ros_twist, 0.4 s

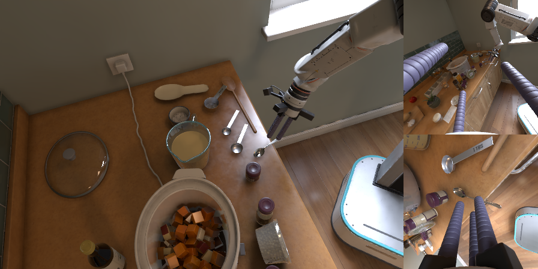R 334 -613 54, 50 -20 -84, -74 -61 -29, 26. L 584 106 504, -13 -99 -7, -98 13 -11, 116. Camera 911 -486 923, -45 -33 -83, -48 87 -9

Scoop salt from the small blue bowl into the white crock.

right_twist: {linear: {x: -0.028, y: 0.012, z: -0.010}, angular: {x: 0.27, y: -0.86, z: -0.74}}
right_gripper: {position: 0.026}
left_twist: {linear: {x: 0.001, y: -0.001, z: 0.000}, angular: {x: 0.00, y: 0.00, z: 0.00}}
left_gripper: {position: 0.116}
